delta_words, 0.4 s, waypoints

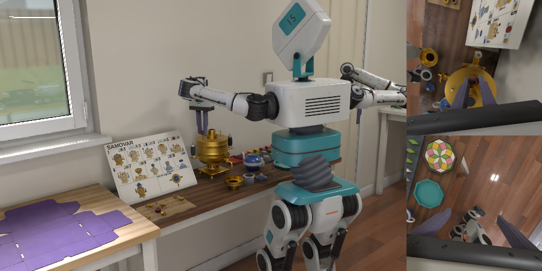R 701 432 1866, 0 100 0, 80 0 -61, 128. L -22 480 1927, 0 100 0, -84 0 55, 25. Base. Camera 730, -1 25 97, 100 4 0

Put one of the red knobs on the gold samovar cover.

R right 0 L down 31 near 1 tipaway 0 close 25 B500500500
